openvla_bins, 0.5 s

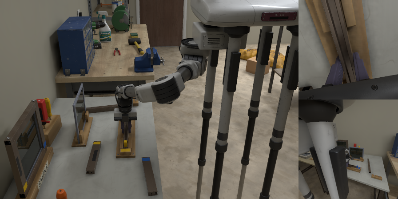R -117 158 1509, 1 89 46, 100 -3 4, 22. Base. Camera 852, -1 -89 -45

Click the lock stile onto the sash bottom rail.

128 126 127 128 128 128 120 128 128 128
